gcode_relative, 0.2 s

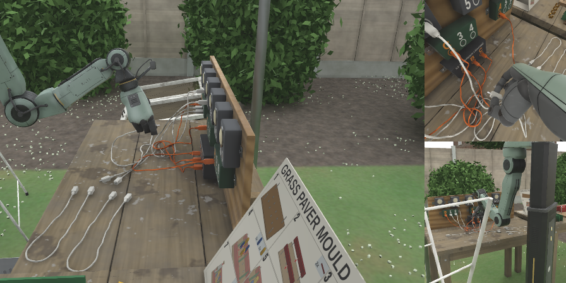R 557 -244 122, 47 27 -84, -30 -85 -43, 2, tips 23 42 128, 25 71 131, 8 55 75, -13 52 67. Base. Camera -85 -1376 613, 58 72 -38, 79 -62 3

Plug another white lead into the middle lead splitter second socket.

G91 G1 X7.6 Y-40.1 Z1.9 A2.5 B-1.3 C-7.5 S0.0
M100 (thumb) 1.0 5.0 -3.6
M100 (index) 1.0 -4.0 -3.5
M100 (middle) 0.0 -1.2 1.3
M100 (ring) 0.0 0.0 1.1
